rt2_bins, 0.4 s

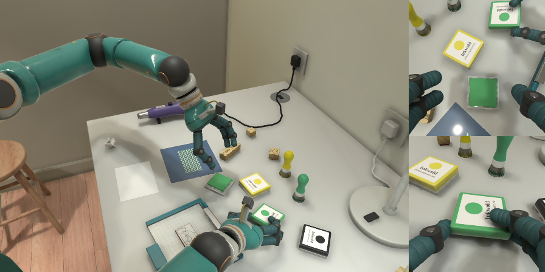R 682 197 26, 44 74 -51, 89 -44 13, 47, tips 0 -34 145, 12 21 144, -12 39 147. L 575 333 112, 49 -18 -85, -45 -89 -7, 73, tips 0 46 145, 12 -45 146, -12 -44 146. Camera 611 -305 658, -10 79 -61, 99 12 -1

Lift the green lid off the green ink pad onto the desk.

0 128 127 120 127 128 127 191 128 128 128 128 128 128 128 129 128 127 127 128 114 90 127 107 128 128 128 128 128 128 128 128 128
